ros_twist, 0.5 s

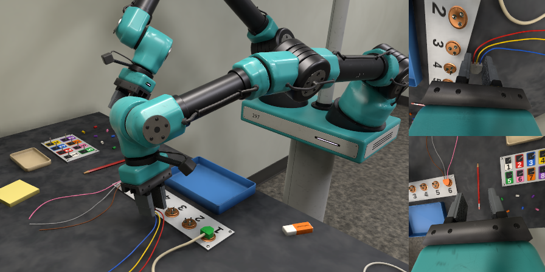R 698 -200 153, 61 0 -79, 2 -100 1, 44. L 820 84 49, -4 20 -98, 99 17 0, 24. Camera 1229 626 515, -65 -64 -41, -71 71 3

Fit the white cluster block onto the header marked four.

right_twist: {linear: {x: 0.000, y: 0.000, z: 0.000}, angular: {x: 0.00, y: 0.00, z: 0.00}}
right_gripper: {position: 0.044}
left_twist: {linear: {x: -0.005, y: -0.008, z: 0.026}, angular: {x: 0.00, y: -0.01, z: -0.73}}
left_gripper: {position: 0.010}
